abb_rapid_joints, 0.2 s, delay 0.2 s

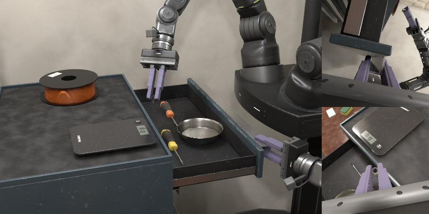R joints -28 24 -10 116 33 21 -72, 525 60 175, 33 55 -77, 86 -51 0, 13. L joints 106 51 35 120 17 74 -67, 257 245 64, 35 -94 0, 0 0 100, 24. Torso joints 598. Camera 815 1257 665, -23 -89 -39, -97 26 -2
T_ROB_R: MoveAbsJ [-28.5,23.5,-10.0,115.6,33.1,20.6,-71.9], vmax, fine, tool0;
T_ROB_R: g_MoveTo 12.9;
T_ROB_L: MoveAbsJ [105.9,51.4,34.7,120.4,16.6,73.6,-66.6], vmax, fine, tool0;
T_ROB_L: g_MoveTo 23.8;
Set_torso [597.6];

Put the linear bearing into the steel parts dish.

T_ROB_R: MoveAbsJ [-23.3,14.7,-3.4,131.5,40.3,19.0,-87.5], vmax, fine, tool0;
T_ROB_R: g_MoveTo 0.4;
T_ROB_L: MoveAbsJ [105.4,51.2,34.8,120.1,16.4,74.0,-66.0], vmax, fine, tool0;
T_ROB_L: g_MoveTo 0.0;
Set_torso [595.3];
